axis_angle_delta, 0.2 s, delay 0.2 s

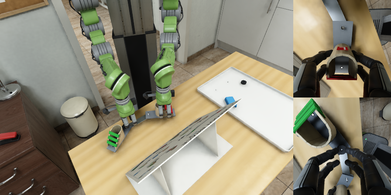R 487 -80 47, 0 0 -100, -95 -33 0, 13, tips 18 -15 146, 18 15 146, -18 14 146, -18 -14 146. L 442 93 33, 1 -1 -100, -100 6 -1, 39, tips 18 27 146, 18 -28 145, -18 -28 146, -18 27 145. Base. Camera 988 15 713, -69 0 -72, 11 99 -10

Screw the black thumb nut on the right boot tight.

right position: 0.3 0.2 -0.4; rotation: 0.03 0.03 -1.00 13.5; gripper: 1.6; thumb: 0.1 -0.2 0.1; index: 0.0 0.1 0.1; middle: 0.0 0.0 0.0; ring: 0.0 0.0 0.0
left position: -0.1 0.0 -0.3; rotation: 0.04 0.98 0.18 0.1; gripper: 2.4; thumb: 0.0 -3.4 -1.5; index: 0.0 4.8 -2.7; middle: 0.0 5.0 -3.0; ring: 0.0 -4.9 -2.8
base: 0.0 0.0 0.0
